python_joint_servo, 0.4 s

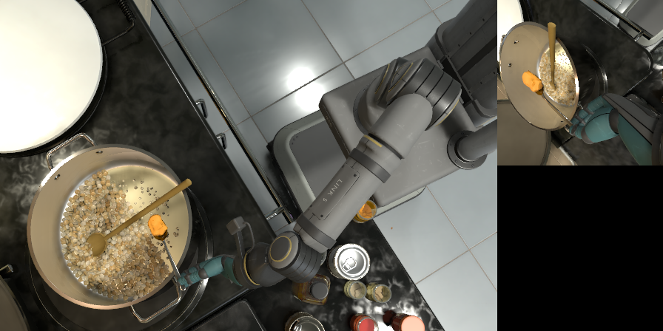R joints -40 16 -15 88 -38 42 -132, 602 150 281, 99 -8 -7, -8 -15 -98, 0, tips 14 35 104, 19 45 105, 5 44 105. Torso joints 529. Camera 493 174 1209, -8 -17 -98, -90 44 0
arm.servo_j([-0.700, 0.278, -0.261, 1.531, -0.667, 0.734, -2.306])
arm.gripper.move(0.000)
arm.move_thumb(0.014, 0.035, 0.104)
arm.move_index(0.019, 0.045, 0.105)
arm.move_middle(0.005, 0.044, 0.105)
torso.move(0.529)

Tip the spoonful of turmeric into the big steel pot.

arm.servo_j([-0.680, 0.303, -0.258, 1.499, -0.646, 0.726, -2.331])
arm.move_thumb(0.015, 0.054, 0.095)
arm.move_index(0.016, 0.033, 0.099)
arm.move_middle(0.004, 0.037, 0.101)
